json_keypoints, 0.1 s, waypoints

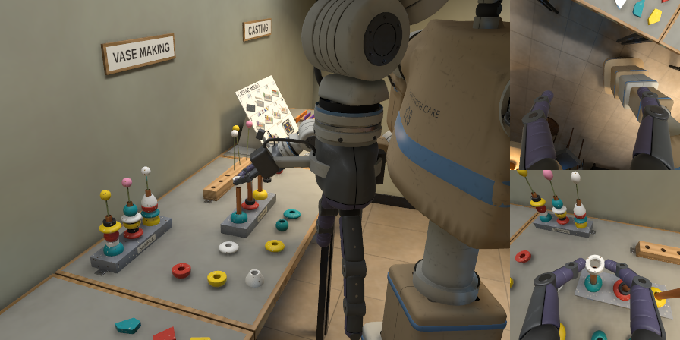R 427 -376 162, 80 -19 -57, -23 -97 0, 26, tips 0 -22 146, 0 21 146. L 324 368 371, 0 0 -100, 0 -100 0, 126, tips 0 75 146, 0 -74 147. Base. Camera 418 744 640, -3 -93 -38, -100 3 -1
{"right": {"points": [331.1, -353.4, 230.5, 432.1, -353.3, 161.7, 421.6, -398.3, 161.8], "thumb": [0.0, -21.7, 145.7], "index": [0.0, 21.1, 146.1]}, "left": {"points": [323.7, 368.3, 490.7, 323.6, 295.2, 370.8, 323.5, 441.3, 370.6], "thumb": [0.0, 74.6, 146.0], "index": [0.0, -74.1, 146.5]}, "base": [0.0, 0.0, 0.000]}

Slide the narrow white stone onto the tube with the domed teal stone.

{"right": {"points": [331.1, -353.0, 222.3, 430.3, -360.2, 153.5, 423.3, -390.4, 153.5], "thumb": [0.0, -18.6, 144.5], "index": [0.0, 16.8, 145.0]}, "left": {"points": [323.4, 367.3, 491.0, 323.3, 294.2, 371.0, 323.2, 440.3, 370.9]}, "base": [0.1, 0.6, 0.001]}
